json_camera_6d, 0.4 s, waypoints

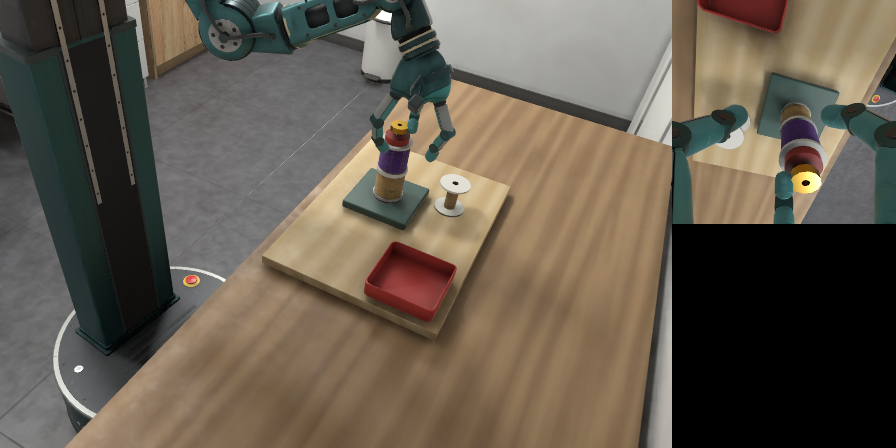R 123 -138 977, -8 75 66, -74 -49 46, 77, tips 0 -44 153, 39 22 152, -44 26 153. Base. Camera 1520, 9 -75 -65
{"arm": {"position": [0.123, -0.138, 0.977], "rotation": [-0.667, 0.448, -0.596, -0.741, -0.486, 0.464], "gripper": 0.077, "thumb": [0.000, -0.044, 0.153], "index": [0.039, 0.022, 0.152], "middle": [-0.044, 0.026, 0.153]}, "base": [0.000, 0.000, 0.000]}

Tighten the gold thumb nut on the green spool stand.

{"arm": {"position": [0.094, -0.140, 0.975], "rotation": [-0.664, 0.448, -0.599, -0.743, -0.484, 0.462], "gripper": 0.069, "thumb": [0.000, -0.044, 0.153], "index": [0.039, 0.023, 0.152], "middle": [-0.035, 0.020, 0.152]}, "base": [0.000, 0.000, -0.001]}
